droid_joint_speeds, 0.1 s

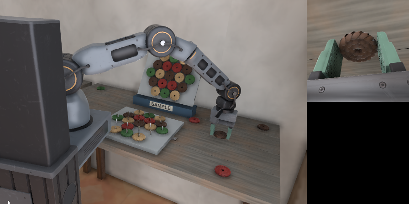R joints 65 63 65 -1 52 -50, 308 -531 67, 0 -1 -100, 25 97 -1, 55. Torso joints 556. Base. Camera -575 -405 524, 91 17 -37, 21 -98 6

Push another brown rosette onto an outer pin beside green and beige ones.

[-0.14, -0.68, 1.17, 0.00, -0.49, 0.15, 0.52, 0.000, 0.000, 0.000, 0.00]
